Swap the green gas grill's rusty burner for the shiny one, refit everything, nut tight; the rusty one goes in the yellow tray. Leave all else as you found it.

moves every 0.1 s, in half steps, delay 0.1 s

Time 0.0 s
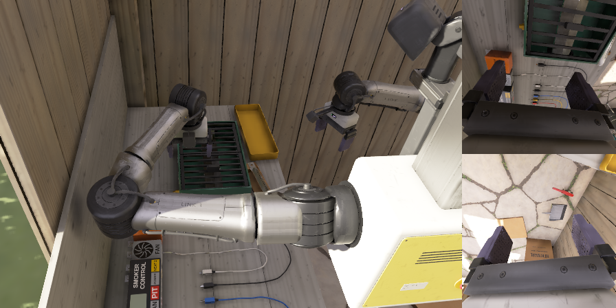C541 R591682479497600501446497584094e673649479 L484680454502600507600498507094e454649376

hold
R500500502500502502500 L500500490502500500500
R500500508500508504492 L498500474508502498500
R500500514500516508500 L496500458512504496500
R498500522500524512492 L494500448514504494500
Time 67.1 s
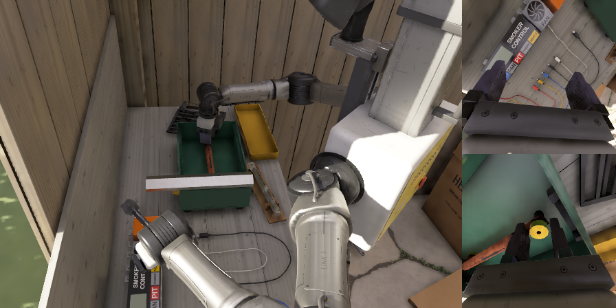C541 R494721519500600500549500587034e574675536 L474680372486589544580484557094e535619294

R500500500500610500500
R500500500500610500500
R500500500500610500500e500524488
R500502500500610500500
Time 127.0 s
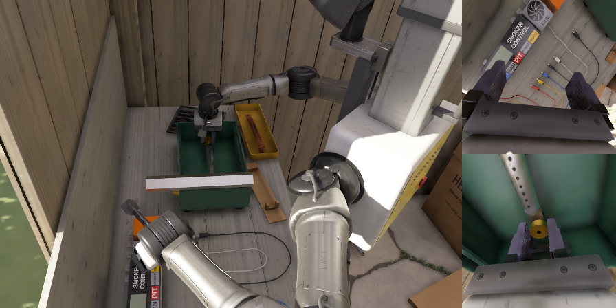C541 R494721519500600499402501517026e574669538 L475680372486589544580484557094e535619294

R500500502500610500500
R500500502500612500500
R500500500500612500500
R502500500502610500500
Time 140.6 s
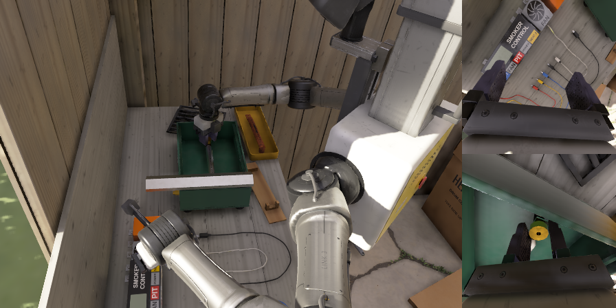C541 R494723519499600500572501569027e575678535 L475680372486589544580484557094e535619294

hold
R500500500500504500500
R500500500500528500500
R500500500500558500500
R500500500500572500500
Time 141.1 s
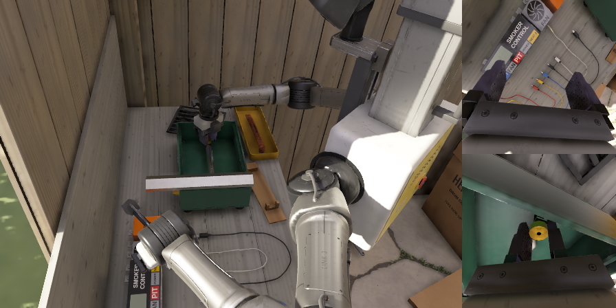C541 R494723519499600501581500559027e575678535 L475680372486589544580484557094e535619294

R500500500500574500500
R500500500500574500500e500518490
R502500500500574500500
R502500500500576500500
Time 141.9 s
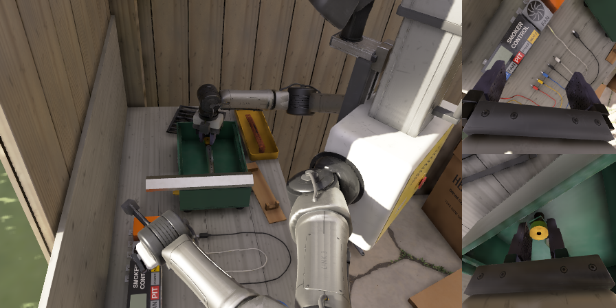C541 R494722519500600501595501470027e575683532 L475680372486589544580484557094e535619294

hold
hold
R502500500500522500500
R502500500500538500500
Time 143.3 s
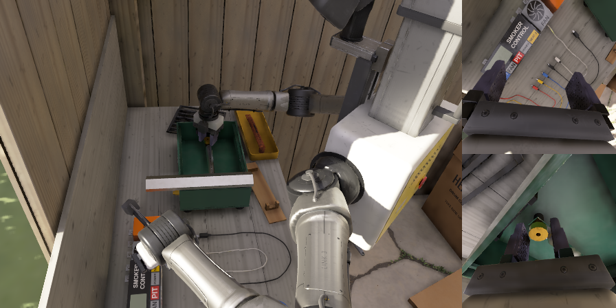C541 R495723519500600501588500453035e575684531 L475680372486589544580484557094e535619294

hold
R498482498
R498466496500498502500
R498458494502488504503
R500458494506476504505
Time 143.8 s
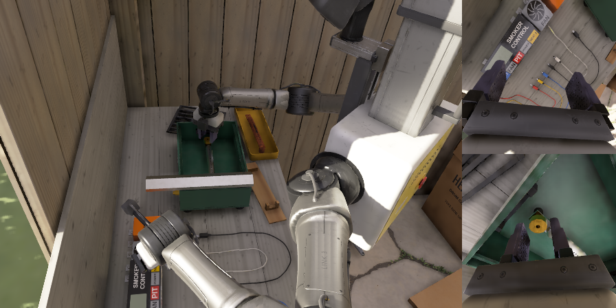C541 R494717518499600502590502456035e575682532 L475680372486589544580484557094e535619294

R500456490508468504500
R498458486508466504507
R496460484508466504500
R496462482508464506500
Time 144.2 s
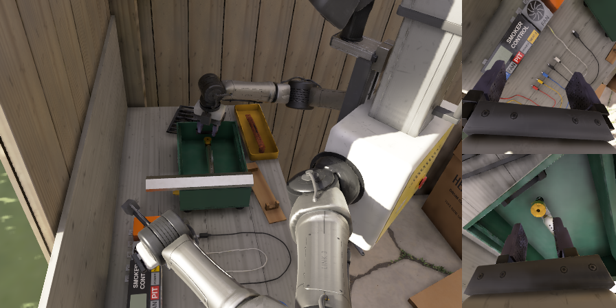C541 R494708516495600507598507480042e574677534 L475680372486589544580484557094e535619294

R496464480506464506500
R498468478506466504505
R496474476508466504500
R496478472508466506500
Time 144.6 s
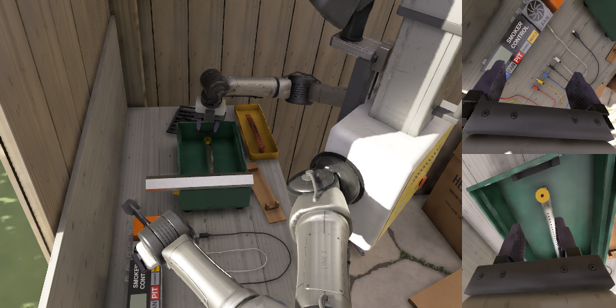C541 R493700511488599510599511507047e573673535 L475680372486589544580484557094e535619294

R496482468508464506500
R496484464508466506505
R496490460508466506500
R496494458508464504500
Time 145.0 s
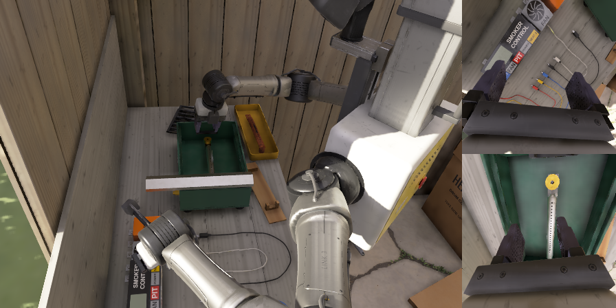C541 R493697503481597513593514533052e572671535 L475680372486589544580484557094e535619294

R496496458508464504500
R494496456506466506504
R494496456506466506500
R496496456508466506503
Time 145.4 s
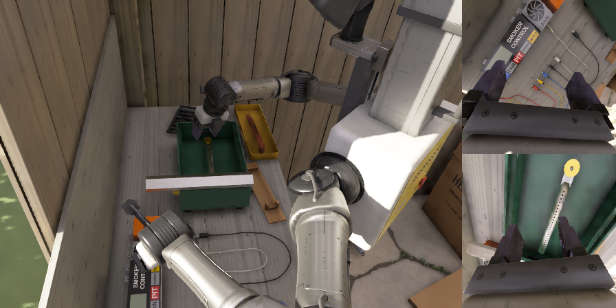C541 R491696494474596512580515557056e570670533 L475680372486589544580484557094e535619294

R496496456508466506500
R494496456508466504500
R496498456508464504500
R496498454508464506505
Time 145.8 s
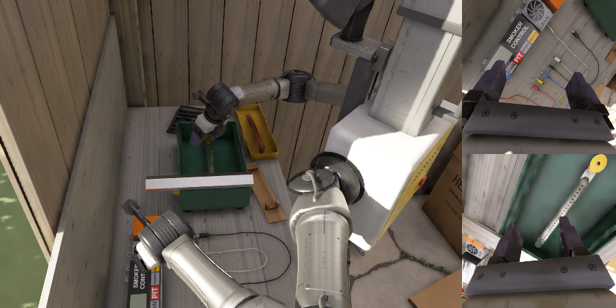C541 R490696484467594510562513577059e567668531 L475680372486589544580484557094e535619294

R496496454508466506500
R496496454506466506500
R496496456506466504500
R496496456508464504505
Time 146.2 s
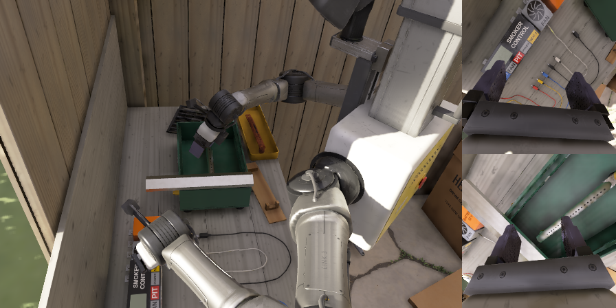C541 R490695474461592506539511591064e564667529 L475680372486589544580484557094e535619294

R496496456508464506500
R496496454508466506500
R496496454508466506500
R496498454508466506504
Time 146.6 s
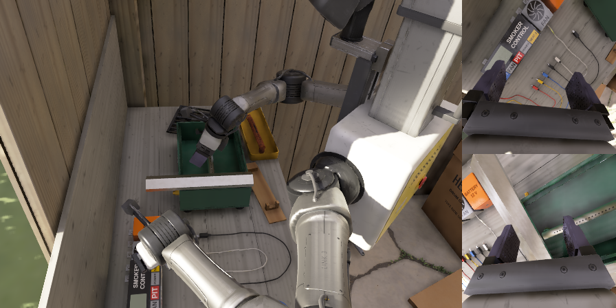C541 R489694464456590501513506599069e561665525 L475680372486589544580484557094e535619294

R496498456508466504500
R496496458506468504500
R496496470504476504500
R498498480504484502500
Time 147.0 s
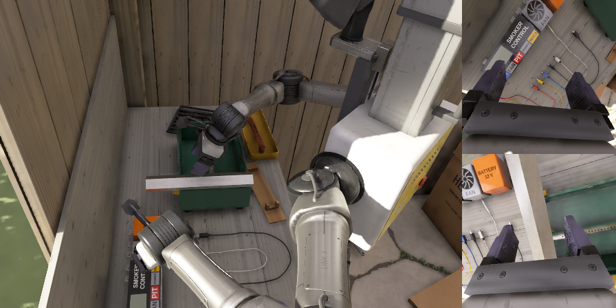C541 R488693455454589495490501600073e558664522 L475680372486589544580484557094e535619294

R500500490
R500500496500498500500
hold
hold
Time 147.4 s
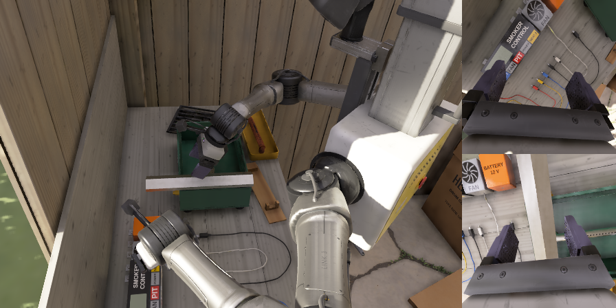C541 R488693454454589494487499599073e558663522 L475680372486589544580484557094e535619294

R500512502
R500526502
R500538500
R500544500
R502542500
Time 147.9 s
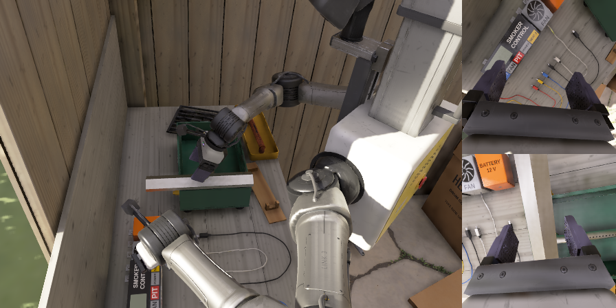C541 R488699454454589494487500599073e559668521 L475680372486589544580484557094e535619294

R502534500
R500528500
R500524500
R500512500
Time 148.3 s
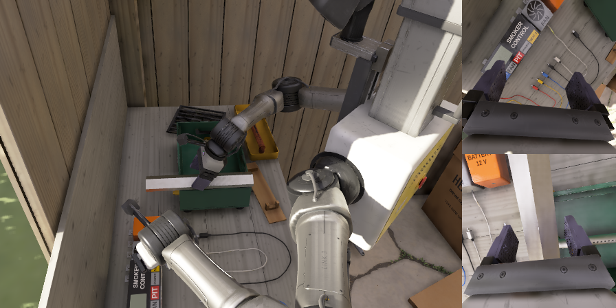C541 R488707454454589494487500599073e560671521 L475680372486589544580484557094e535619294

R500504500
hold
R500500500500500500460
R500500500500500500460
R500500500500500500460
hold
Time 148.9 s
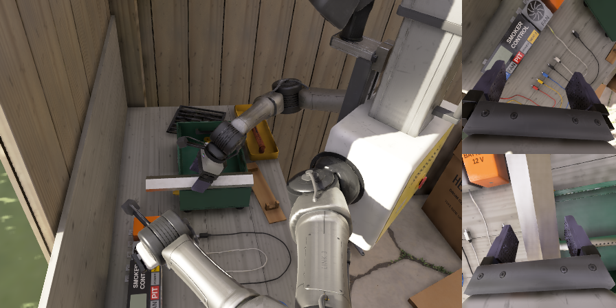C541 R488708454454589494487500599073e560672521 L475680372486589544580484557094e535619294

R500500500500500500460
R500500500500500500460
R500500500500500500460
R500500500500500500490
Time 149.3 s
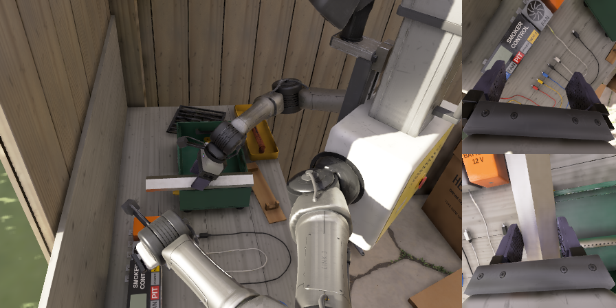C541 R488708454454588494487500599054e560672521 L475680372486589544580484557094e535619294

R500500500500500500490
R500500500500500500490
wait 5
R500488504
R502480508500494500500
R502480514500482500500
R504488518498472502500
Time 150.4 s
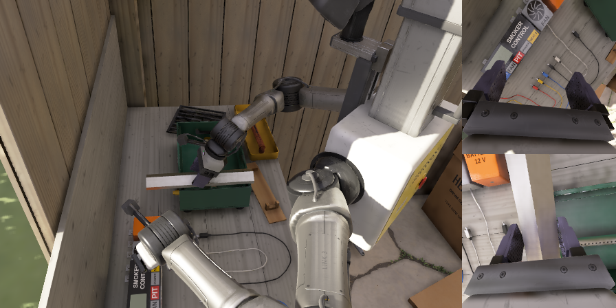C541 R488705456454589491481500598054e561670523 L475680372486589544580484557094e535619294

R506496522498466500500
R508500524500464500500
R508500526500464500500
R508498526500464500500
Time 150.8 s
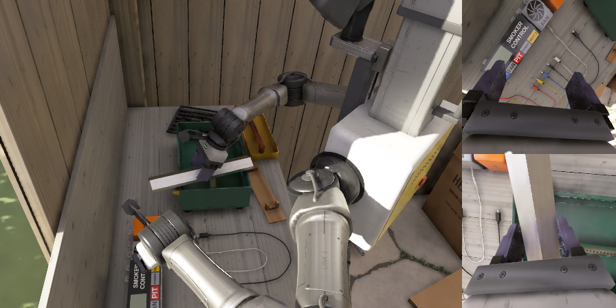C541 R490705461458588479455500590054e566669530 L475680372486589544580484557094e535619294

R508498526500464500500
R508500526500466500500
R506500526500466500500
R506500526500464500500
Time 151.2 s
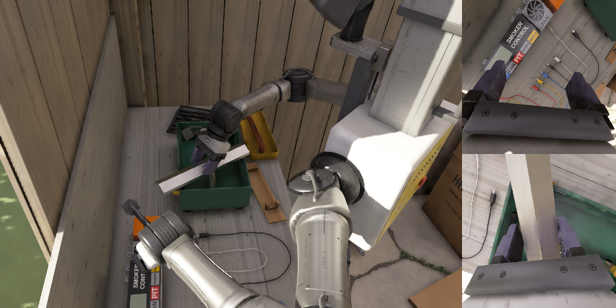C541 R492705466465588469433500574054e570668534 L475680372486589544580484557094e535619294

R508500526500464500500
R510500528500464500500
R510500528500464500500
R508500528500464500500
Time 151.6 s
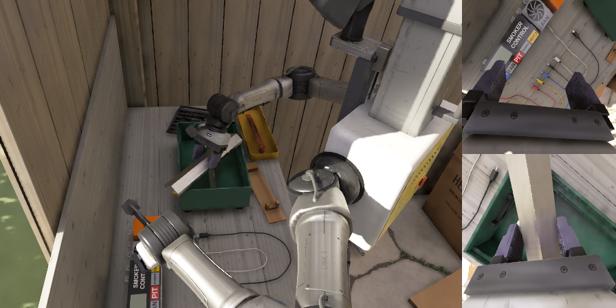C541 R494705472475588460415500553054e573668537 L475680372486589544580484557094e535619294

R508498526500464500500
R508498526502464500500
R508500528502464500500
R510500528500464500500
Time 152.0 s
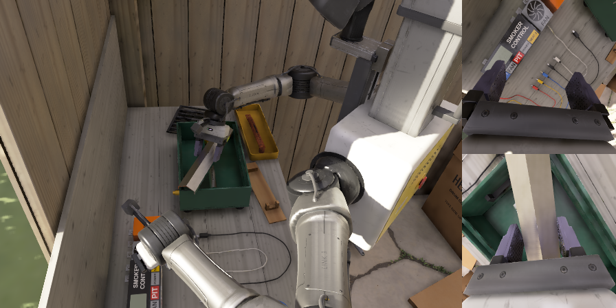C541 R495705478487588455404500528054e573667538 L475680372486589544580484557094e535619294

R510500528500464500500
R508500528500464500500
R508500528500464500500
R508500526500468500500
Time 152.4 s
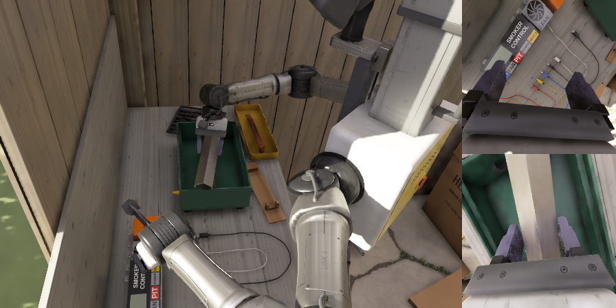C541 R497705484500588453400500501054e573667538 L475680372486589544580484557094e535619294

R506500520500476500500
R504498512502484500500
R502498506502492500500
hold
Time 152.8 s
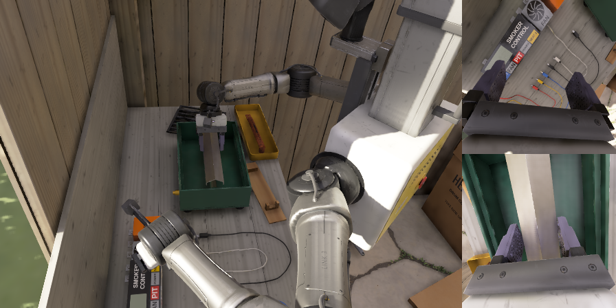C541 R498705487506589454401500487054e572666537 L475680372486589544580484557094e535619294

hold
R500500500500500500500
R500502500
R500510500
R500522500
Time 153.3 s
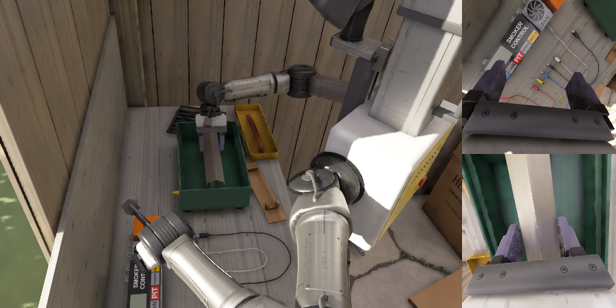C541 R499706487506589454401500487054e572667537 L475680372486589544580484557094e535619294

R500534500500498500500
R500540500
R500536500
R500530502
